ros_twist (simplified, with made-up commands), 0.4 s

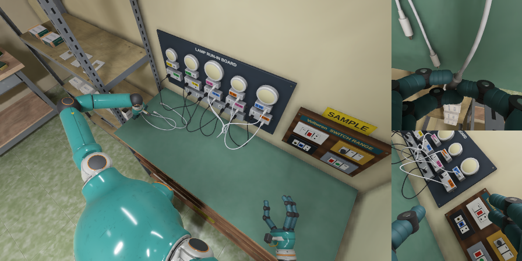R 380 -367 259, 80 60 7, 26 -46 85, 79, tips 0 -48 146, 12 47 147, -12 48 147. L 454 528 67, 13 40 -91, -99 -3 -15, 0, tips 0 9 130, 12 -12 131, -12 1 128. Base. Camera 93 -286 1024, 40 39 -83, 61 -79 -7

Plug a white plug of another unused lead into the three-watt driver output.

right_twist: {linear: {x: 0.000, y: 0.000, z: 0.000}, angular: {x: 0.00, y: 0.00, z: 0.00}}
right_gripper: {position: 0.080}
right_thumb: {thumb_x: 0.000, thumb_y: 0.000, thumb_z: 0.000}
right_index: {index_x: 0.000, index_y: 0.000, index_z: 0.000}
right_middle: {middle_x: 0.000, middle_y: 0.000, middle_z: 0.000}
left_twist: {linear: {x: -0.047, y: -0.204, z: 0.094}, angular: {x: -0.33, y: 0.14, z: -0.16}}
left_gripper: {position: 0.000}
left_thumb: {thumb_x: 0.000, thumb_y: -0.007, thumb_z: -0.005}
left_index: {index_x: 0.000, index_y: 0.003, index_z: -0.003}
left_middle: {middle_x: 0.000, middle_y: 0.006, middle_z: 0.000}
cmd_vel: {linear: {x: 0.000, y: 0.000}, angular: {z: 0.000}}
